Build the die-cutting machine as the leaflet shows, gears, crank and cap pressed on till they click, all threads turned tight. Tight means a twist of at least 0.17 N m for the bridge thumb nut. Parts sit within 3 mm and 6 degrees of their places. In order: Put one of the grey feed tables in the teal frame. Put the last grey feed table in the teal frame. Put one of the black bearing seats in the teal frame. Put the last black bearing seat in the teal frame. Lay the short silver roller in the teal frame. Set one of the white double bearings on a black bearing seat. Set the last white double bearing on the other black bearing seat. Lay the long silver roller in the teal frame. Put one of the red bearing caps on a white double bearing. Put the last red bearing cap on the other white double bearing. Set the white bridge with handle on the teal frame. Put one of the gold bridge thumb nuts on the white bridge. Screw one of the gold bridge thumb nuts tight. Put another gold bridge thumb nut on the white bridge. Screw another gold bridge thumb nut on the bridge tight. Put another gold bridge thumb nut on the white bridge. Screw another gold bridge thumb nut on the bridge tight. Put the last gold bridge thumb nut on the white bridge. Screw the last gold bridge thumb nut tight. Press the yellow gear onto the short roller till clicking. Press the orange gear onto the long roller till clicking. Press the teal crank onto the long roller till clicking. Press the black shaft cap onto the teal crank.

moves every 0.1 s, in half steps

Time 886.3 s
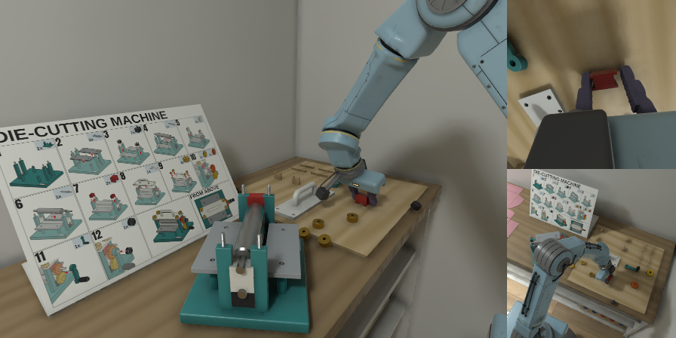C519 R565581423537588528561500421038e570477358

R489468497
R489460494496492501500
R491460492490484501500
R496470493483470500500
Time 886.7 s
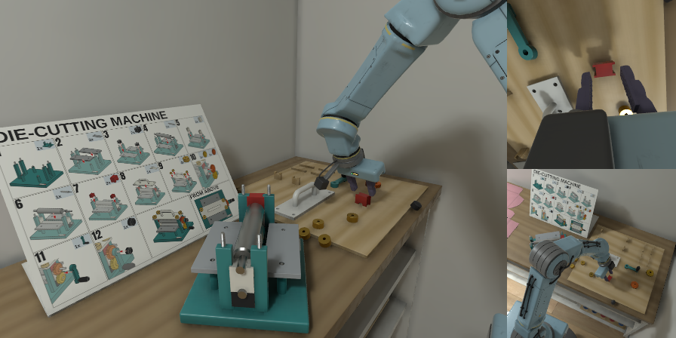C519 R563573422535589527565497424038e574473354

R499480493477458500500
R500488494475452500500
R503488494475448500491
R501490496475446503500
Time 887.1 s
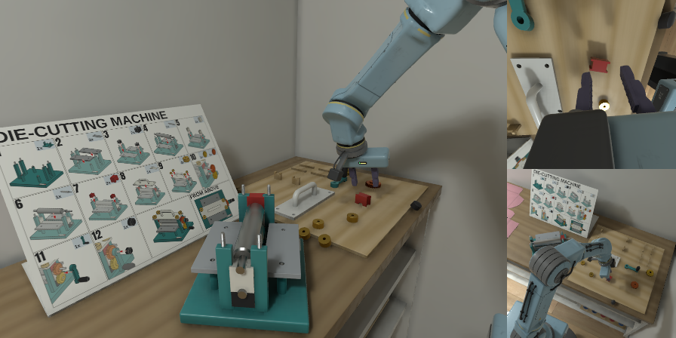C519 R563569420527594521588486454035e582471354

R503488494476446504500
R503488494476446504500
R503488494479444504500
R501490496482444507500
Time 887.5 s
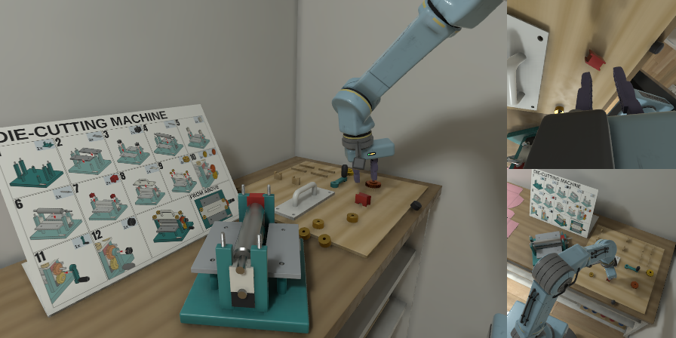C519 R564567419516598513599484496029e589469355

R500488494482444507500
R503488494483444509500
R503490494485444510500
R503494494487448510500
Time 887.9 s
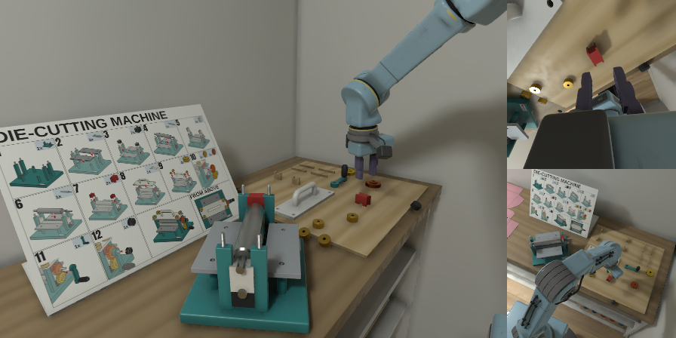C519 R564564418506600505592493539029e596469357

R501502496490456510500
R500514497493470507500e521508518
R501524499496484504500
R500518500
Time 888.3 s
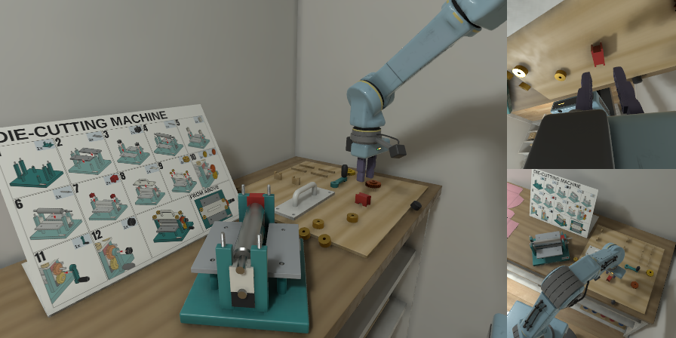C519 R564567417500600500580500560029e600470360

R499506499
hold
hold
hold
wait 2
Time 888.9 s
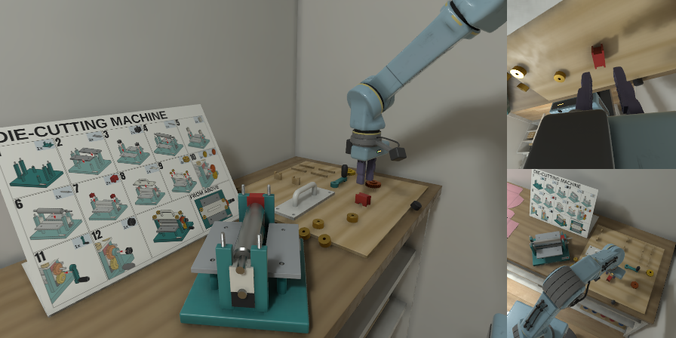C519 R564567417500600500580500561029e600470360

R501518499
R503536500
R501542501
R500536500
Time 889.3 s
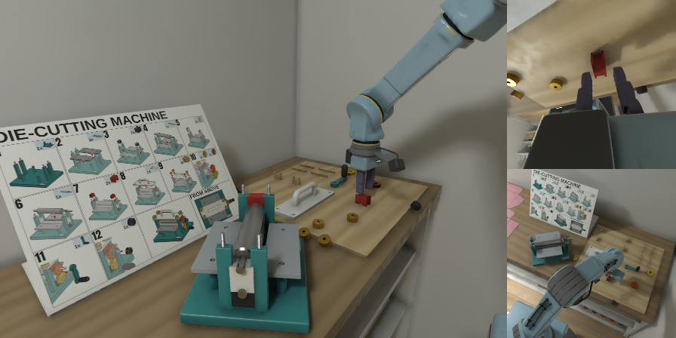C519 R564575417500600500580500561029e599472363

R503526500
R504518501
R503510503
hold
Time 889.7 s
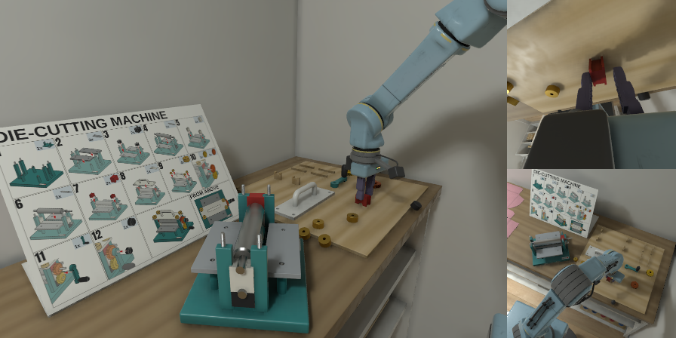C519 R565578418500600500580500561029e599474366

hold
R500500500501500499485
hold
hold
hold
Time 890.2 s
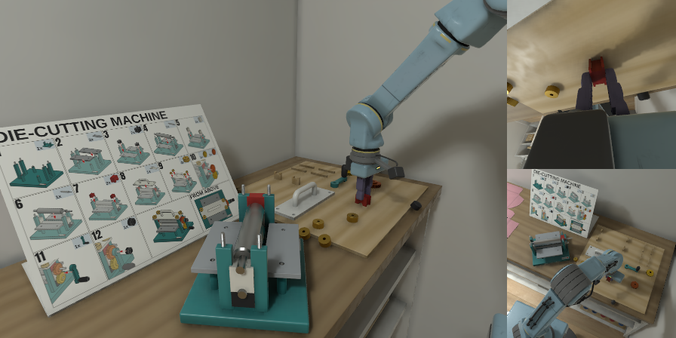C519 R565578418500600501580499561019e599474366

hold
R500500500500500500494
hold
hold
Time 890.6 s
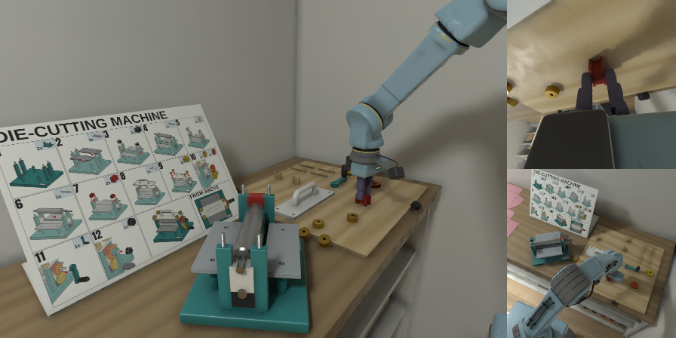C519 R565578418500600501580499561019e599474366

R493478493500498500500
R484458482500496500500
R464446456500490500500
R444446431500482500500
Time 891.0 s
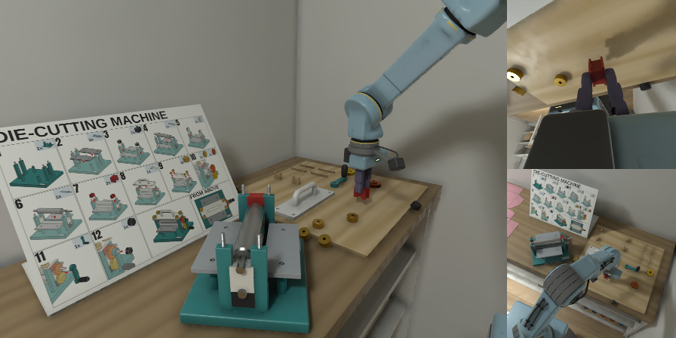C519 R561570413500600501577499564018e598470359

R430450414500478500500
R424454409500476500500
R423456407497474500500
R424456406497476500500
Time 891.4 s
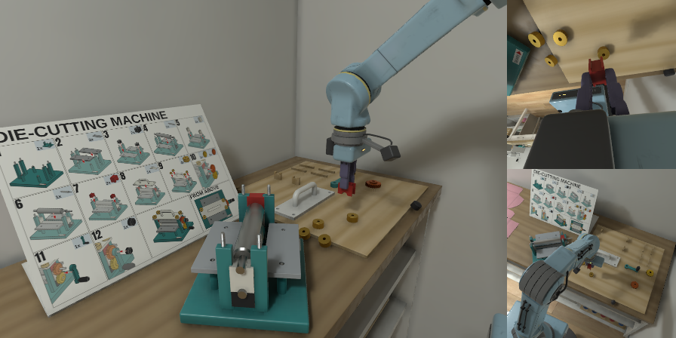C519 R545560393500600501564499577018e594464345

R421458406500476500500
R421458406500476500500
R423458407500476500500e488494472
R423458407499476501500
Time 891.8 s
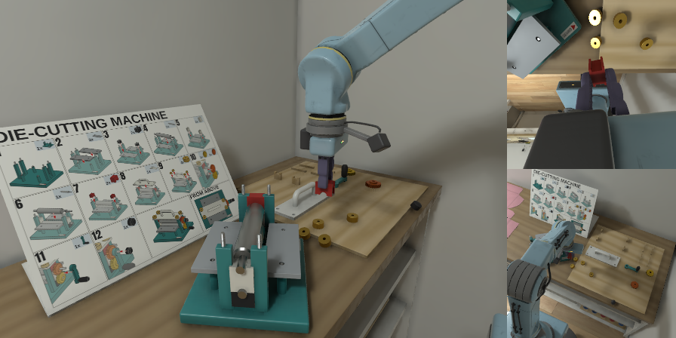C519 R528550372500600501549499587019e591462336

R421456406499474501500
R420456404500474500500
R423458407500476500500
R421460409499476499500
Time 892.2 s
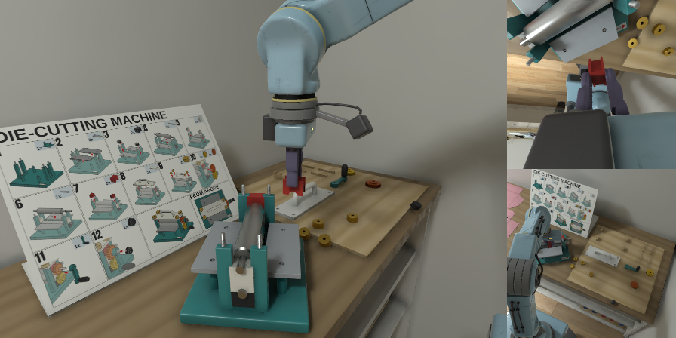C519 R511541351500600501532499595019e586462332

R423468410499476499500
R430484417499478501500
R444512431499482501500
R459538451500488500500
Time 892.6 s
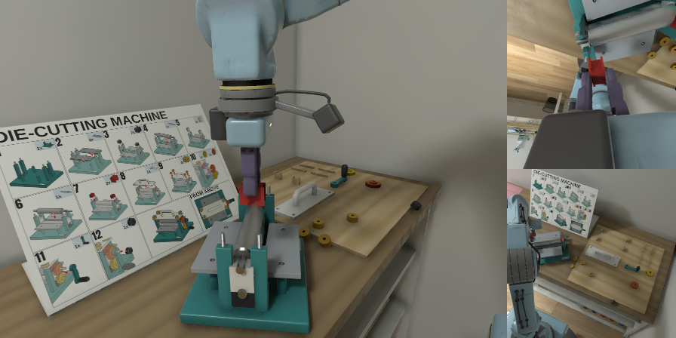C519 R496537333500600501516499599019e575465334

R477552475500494500500
R493550490
R501530499
R500510500
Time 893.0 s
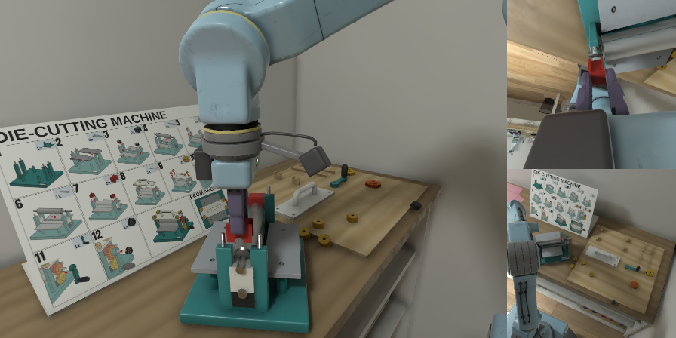C519 R493547329500600501513499599019e569468336

hold
hold
hold
R501500501
hold
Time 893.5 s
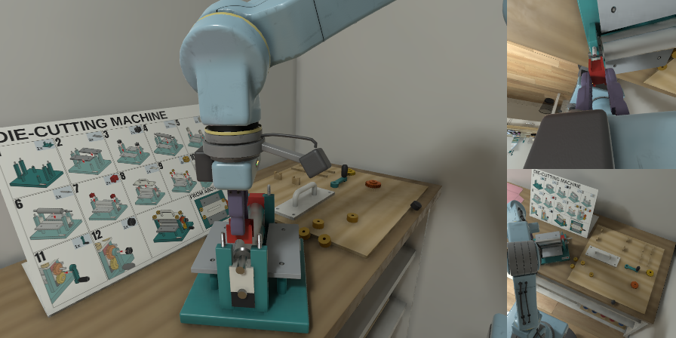C519 R493547329500600501513499599019e569468336

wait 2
R500502500
R500508500
R500510500
R501510501501500501500e497504509
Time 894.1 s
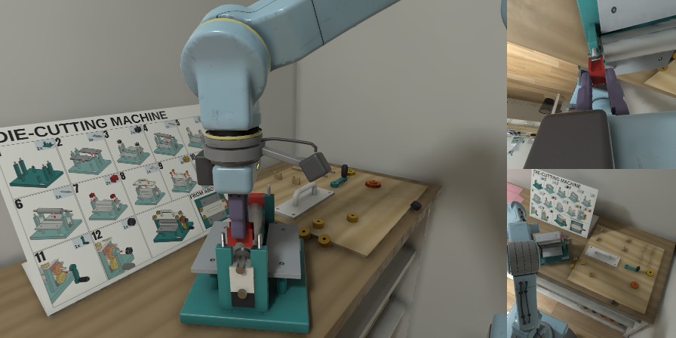C519 R493548329500600501513499599019e569468336

R501508501
R500508500
R499506499
R500506500
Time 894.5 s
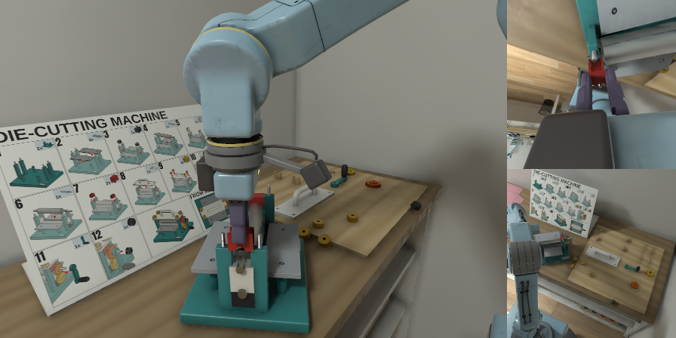C519 R493550329499600501513499599019e569468337

R501506501
R500508500
R500508500
R500508500
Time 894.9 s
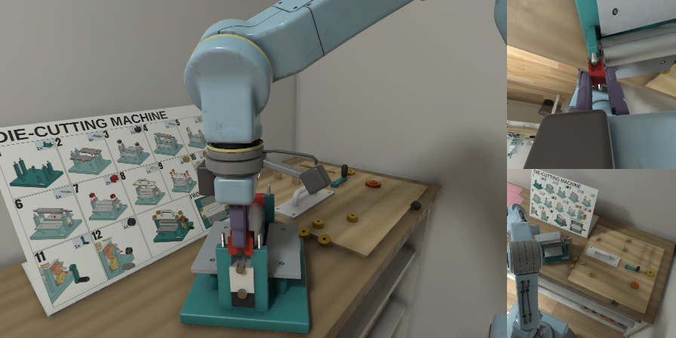C519 R493552329500600501513499599018e568469338

R500510500
R500510500
R500510500
R500510500
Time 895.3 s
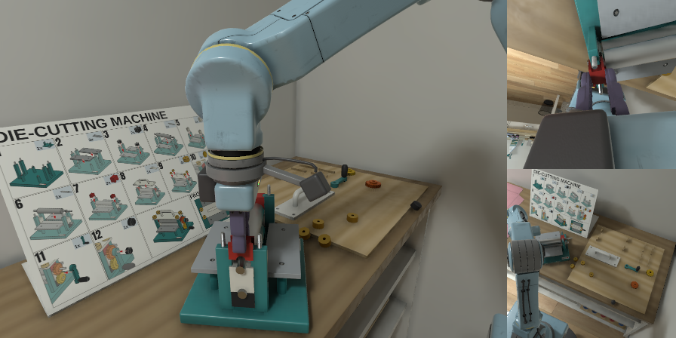C519 R493554329499600501513499599019e567469338

R500510500
R500508500
R500506500
R500506500
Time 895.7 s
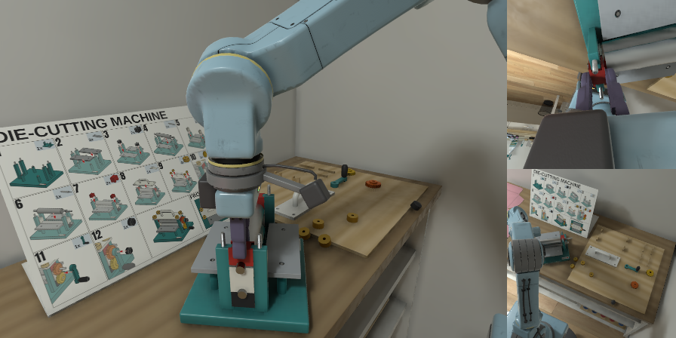C519 R493556329499600501513499599019e566470338

R501506501
R501506501
hold
R500504500
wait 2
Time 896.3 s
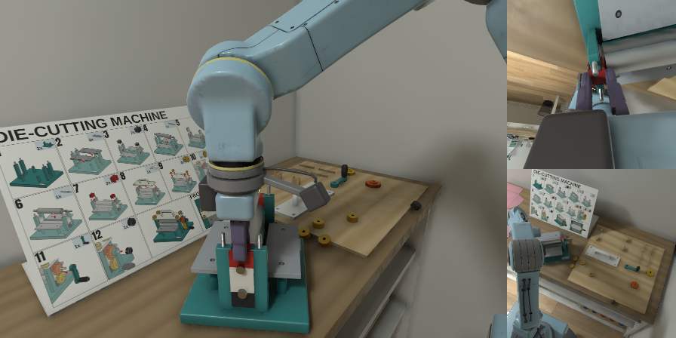C519 R493556329500600501513499599019e566470338

R500500500
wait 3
R500500500500500500510
R500500500500500500507
hold
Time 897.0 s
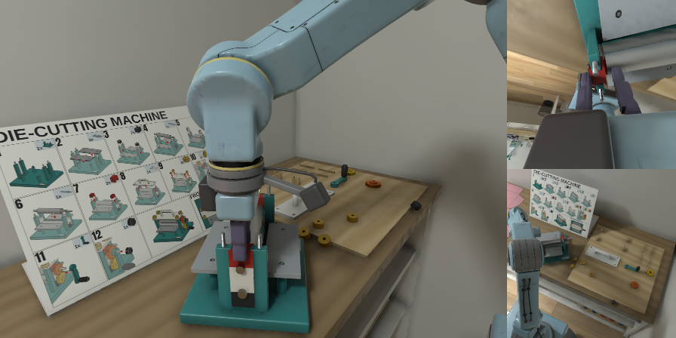C519 R493556329500600501513499599026e566470338

hold
hold
hold
R499486499
R499466499
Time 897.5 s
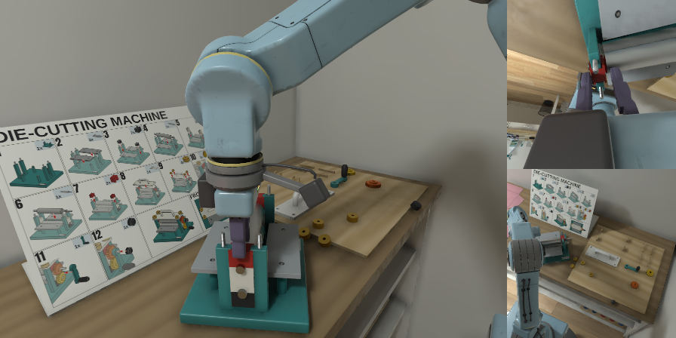C519 R493554329499600501513499599026e567470338

R504442507500498500500
R510430521500494500500
R520438545499486499500
R532458570499478499500
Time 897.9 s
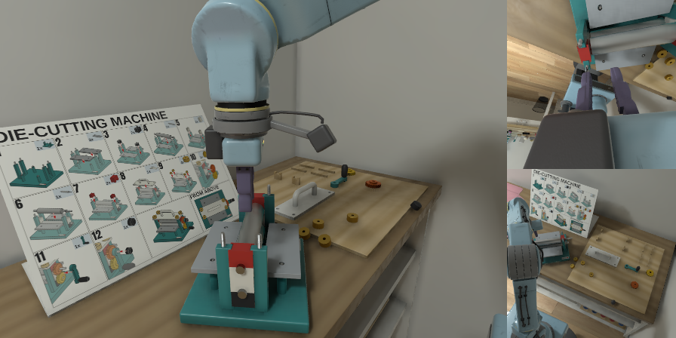C519 R495542334500600501507499600026e573466336

R540482596500472500500
R546504607500468500497
R548518611501466499497
R548522609501468499500e529508542
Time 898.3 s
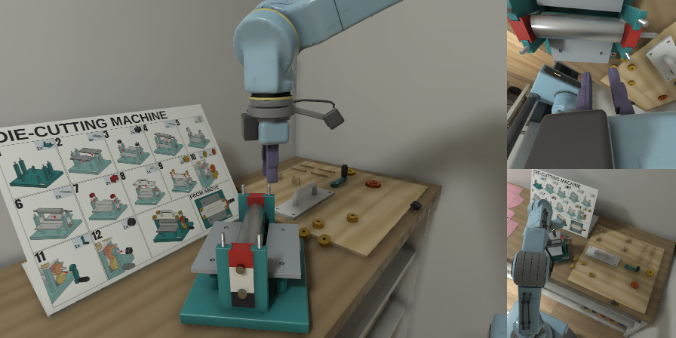C519 R506542360500600501481499598023e581465341

R548522609500468500500
R548522611500466500500
R548522609500468500500
R548522609500468500500
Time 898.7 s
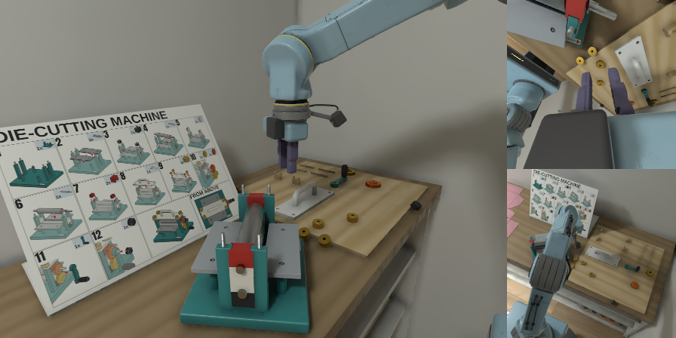C519 R517547384500600501457499590023e587468352

R548522611500468500500
R546522610500468500500
R545524603501468499500
R542528597501470499500e523534559
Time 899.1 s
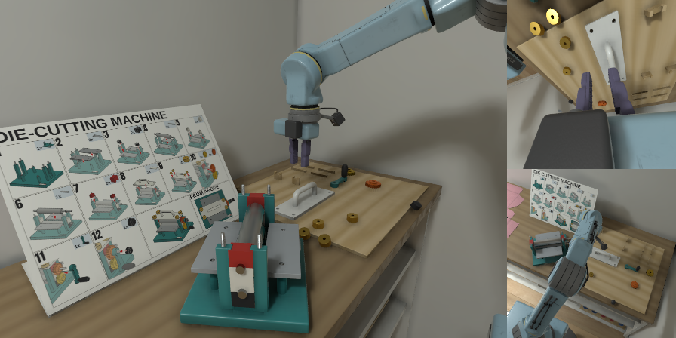C519 R526552408500600501436499577023e591474364

R537538585500474500500
R532546570500480500500
R517550542500488500500
R507546518
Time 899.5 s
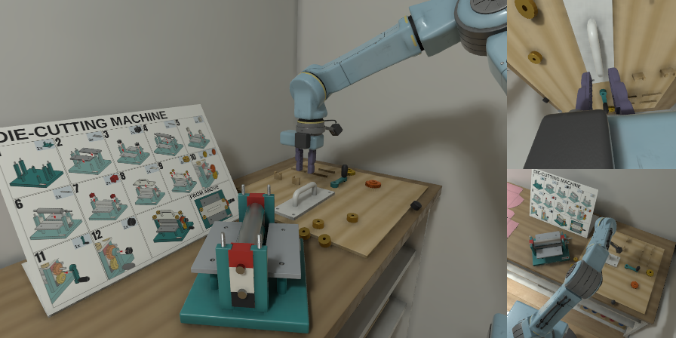C519 R532562421500600500427500568023e594482376

R501528504501498501500
hold
hold
hold
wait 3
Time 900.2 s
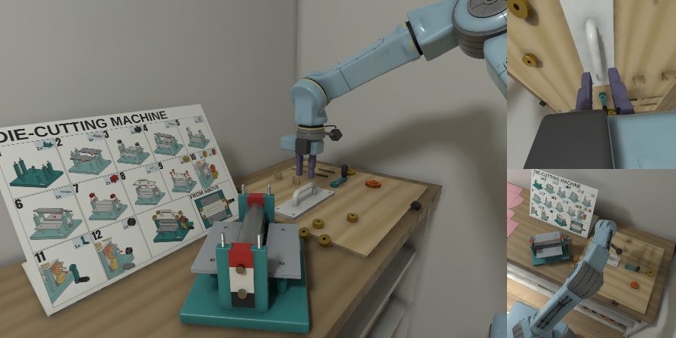C519 R532564421499600501427499568023e594483377

R500518500
R500536500500502500500
R500542500
R500536500
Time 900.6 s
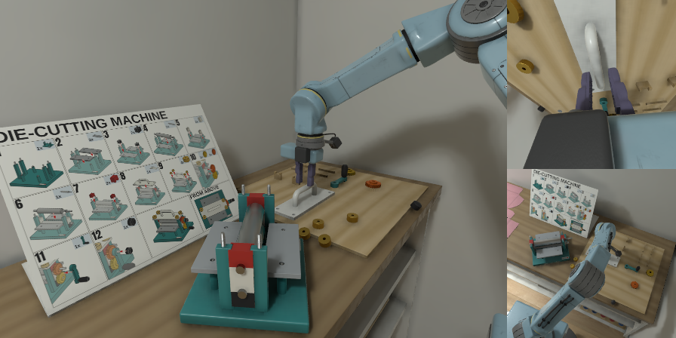C519 R532569421499600501427499569023e594485379

R499528501
R497520503
hold
hold
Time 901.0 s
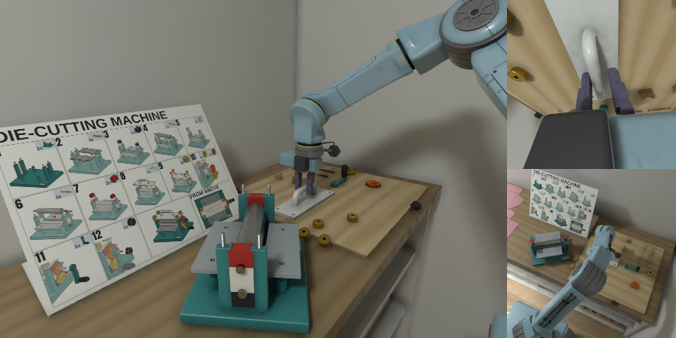C519 R532575421499600501427499569023e593487381

R500500500500500500477
R500500500
hold
hold
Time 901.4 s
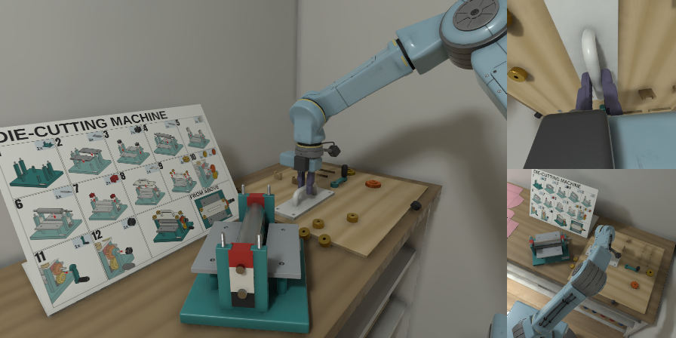C519 R532575421499600501427499569014e593487381

hold
hold
hold
hold
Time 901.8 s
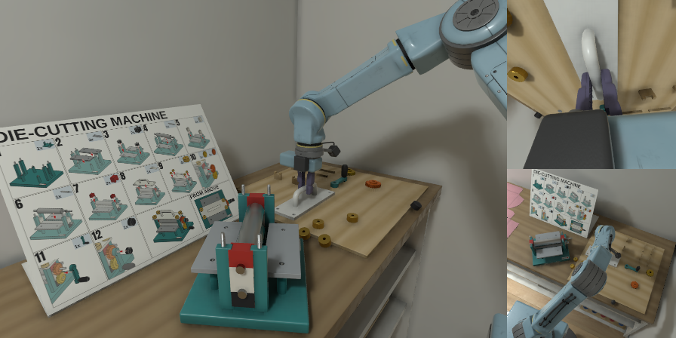C519 R532575421499600501427499569013e593487381

R500474500
R499446499
R491416489500496500500
R484398479500494500500e505466463
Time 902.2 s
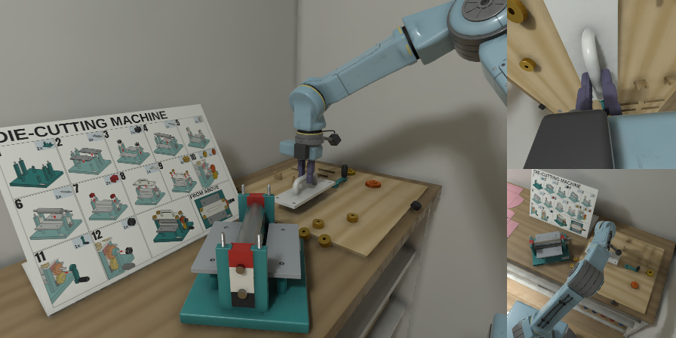C519 R531565421500600500426499568013e593483377

R473394462500490500500
R461404445500486500500
R447422428500480500500
R440436418500478500500
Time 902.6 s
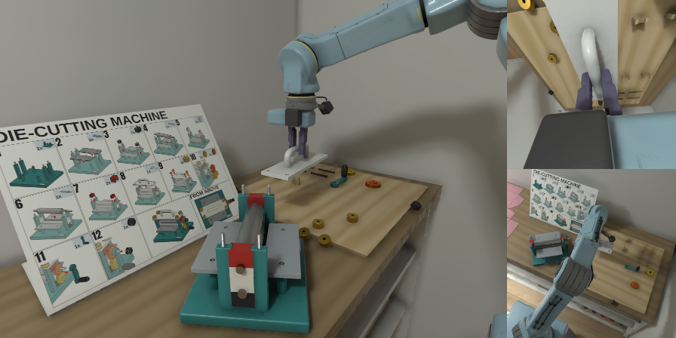C519 R523544409499600501419499559013e591476367

R436446414500478500500
R434452410500476500500
R436454409500476500500
R436454411500476500500e466496478
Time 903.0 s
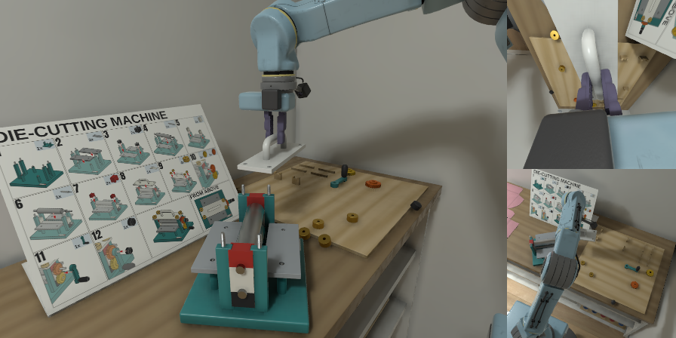C519 R509533389500600500410499544013e584472359

R433454411500476500500
R434456410500476500500
R436462409500476500500
R439472414499476501500
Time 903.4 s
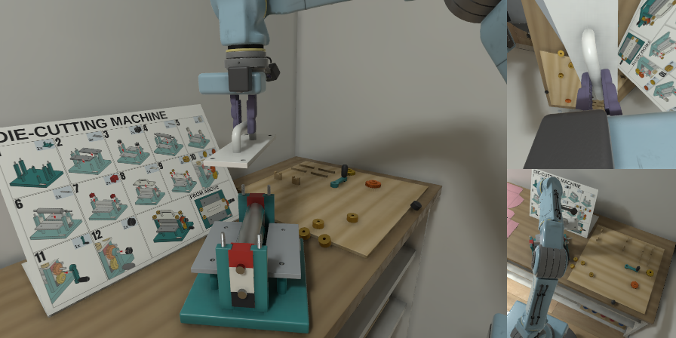C519 R494524369500600500404500526013e575473354

R446498427499480501500
R457524441500484500500
R471548458500490500500
R484562476500494500500e486516517
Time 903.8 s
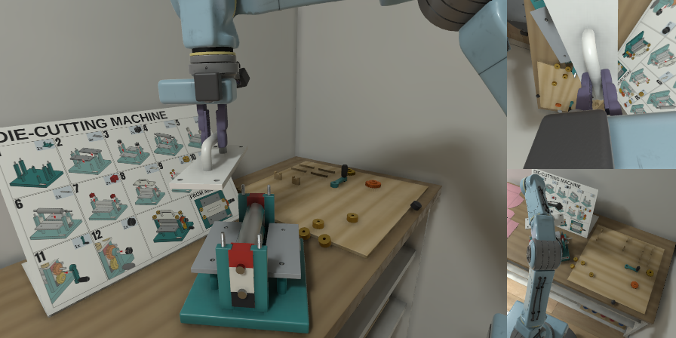C519 R485528355500600500401500514013e567475352

R494562492
R499550499
R501526499
hold
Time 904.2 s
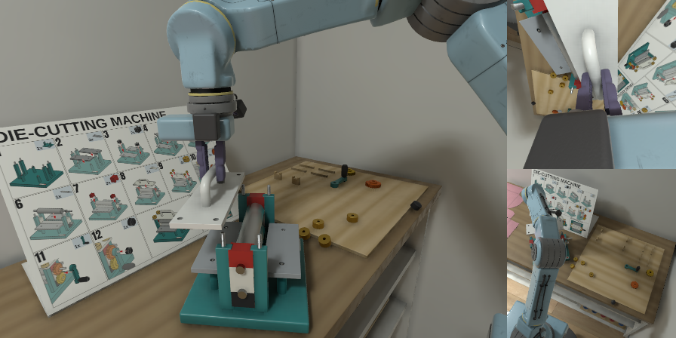C519 R484539354500600500401500513013e565478355

R501498501
hold
hold
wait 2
R523498497
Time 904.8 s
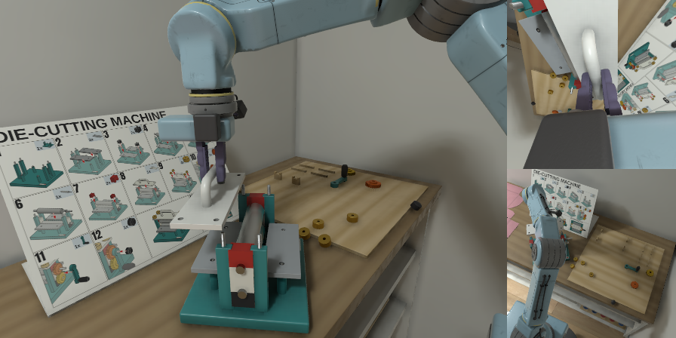C519 R484539354500600500401500513013e565478355

R544498493
R552498493
R547502493
R537504494
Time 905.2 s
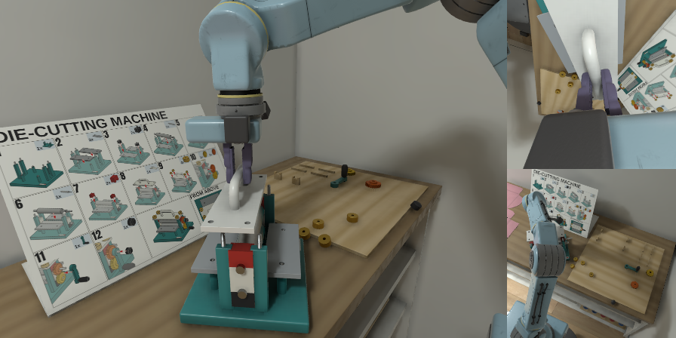C519 R495540353500600500401500513013e574472353

R527504496
R514502497
hold
hold
hold
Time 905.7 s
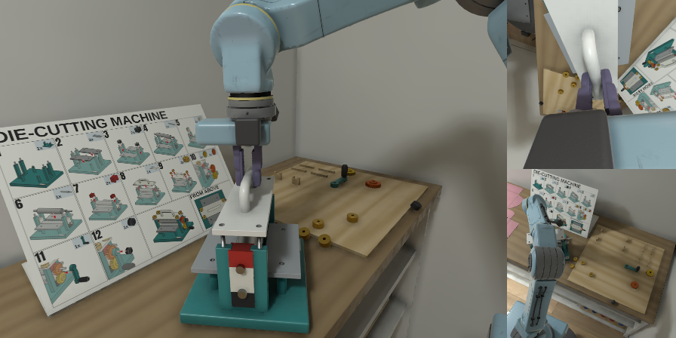C519 R498541352500600500401500513013e577471352

R500502500
R500504500
R500504500
R500504500
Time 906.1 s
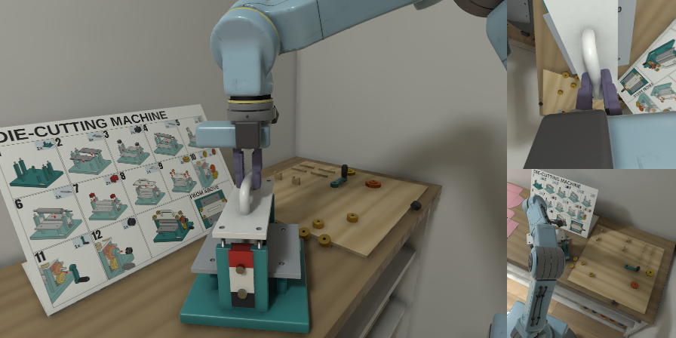C519 R498542352500600500401500513013e577471352

R500504500
R500504500
R500506500
R500508500
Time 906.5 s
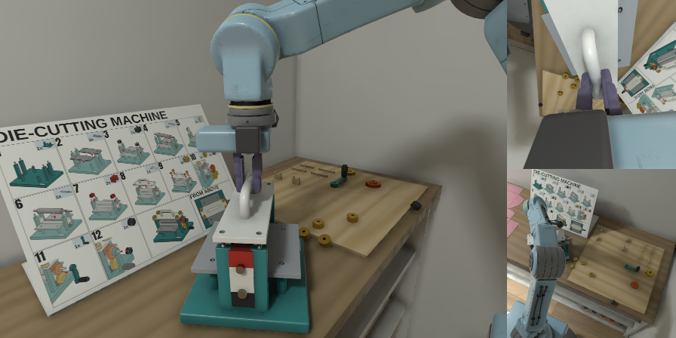C519 R498544352500600500401500513013e577471353

R500508500
R500506500
R500506500
R500506500
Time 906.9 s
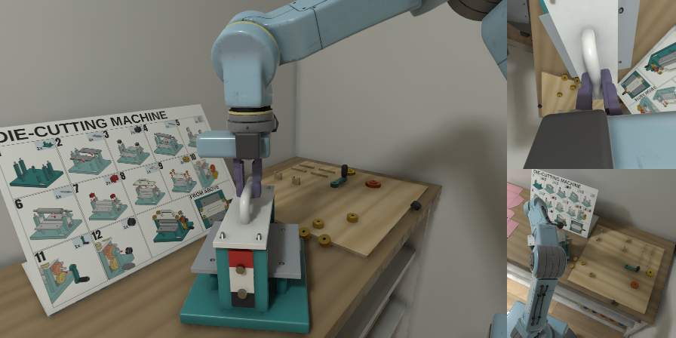C519 R498546352500600500401500513013e576472353

R500506500
R500504500
R501502499
R501502499
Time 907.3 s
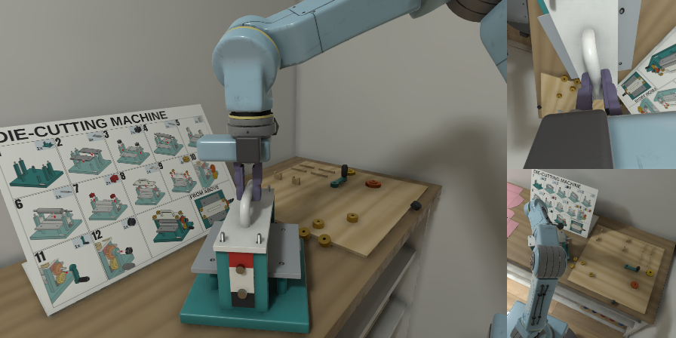C519 R498547352499600500401499513013e576472354

hold
hold
R500498500
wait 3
R500500500500500500510
R500500500500500500507
hold
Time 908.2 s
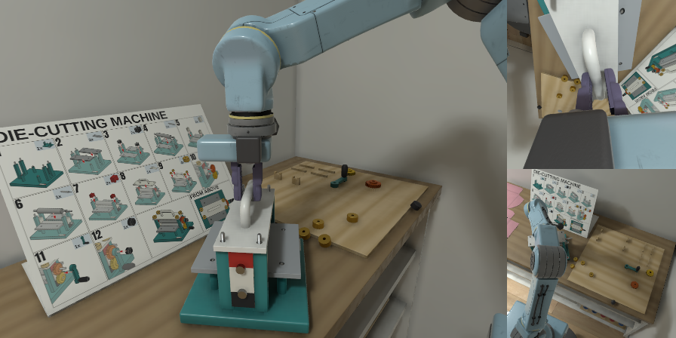C519 R498547352500600500401500513020e576472354

hold
hold
hold
R503484500
R504464501
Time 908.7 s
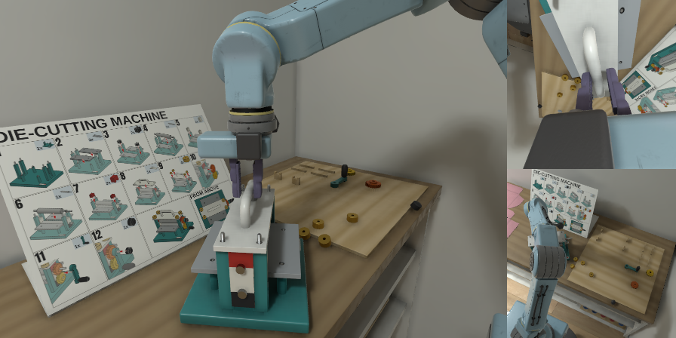C519 R498544352500600500401500513020e576472353

R510444507500506500500
R516438515500514500500
R530458529500528500500
R544492543499542499515
